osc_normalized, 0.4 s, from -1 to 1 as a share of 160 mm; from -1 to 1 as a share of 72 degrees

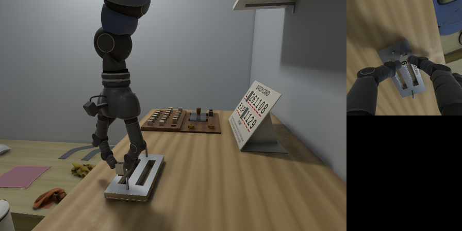R 149 -635 879, 0 0 -100, 40 92 0, 63, tips 0 -18 177, 15 17 178, -15 118 160. Base. Camera -298 -849 1122, 94 19 -27, 19 -98 -1

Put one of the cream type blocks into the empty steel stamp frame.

[0.007, -0.010, -0.061, -0.004, -0.006, -0.007, 0.36, 0.000, 0.000, 0.000, 0.000, 0.000, 0.000, 0.000, 0.000, 0.000, 0.000, 0.000, 0.000]
